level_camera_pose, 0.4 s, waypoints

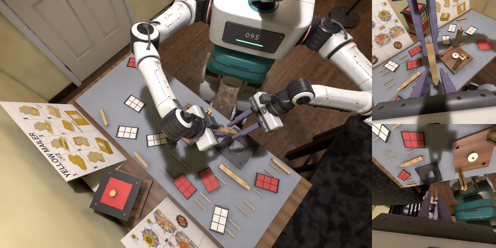R 117 654 208, 57 80 19, -36 4 93, 19. L 170 700 225, -58 79 -19, -31 0 95, 38. Base. Camera 894, -1 94 34, 100 1 0
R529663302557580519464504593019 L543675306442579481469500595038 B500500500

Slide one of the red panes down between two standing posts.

R512659302545588515430524567010 L541676296451585481465502594038
